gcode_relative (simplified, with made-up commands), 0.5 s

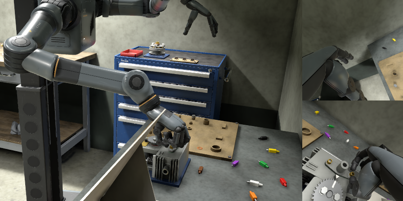R 522 -540 84, 5 1 -100, 96 -27 4, 4, tips 17 31 108, 25 60 108, 6 44 69, -13 41 61. L 606 -13 363, 0 0 -100, -100 0 0, 96, tips 17 13 122, 29 -106 123, 6 -107 125, -18 -107 121. Base. Camera 524 -1417 522, -7 95 -32, 99 9 4

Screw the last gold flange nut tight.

T1 G91 G1 X2.1 Y-1.3 Z-1.0 A-0.5 B0.0 C36.9 S0.0
T1 M100 (thumb) 0.2 5.5 0.0
T1 M100 (index) -0.7 -5.2 1.0
T1 M100 (middle) 0.0 -0.8 4.1
T1 M100 (ring) 0.2 0.0 4.3
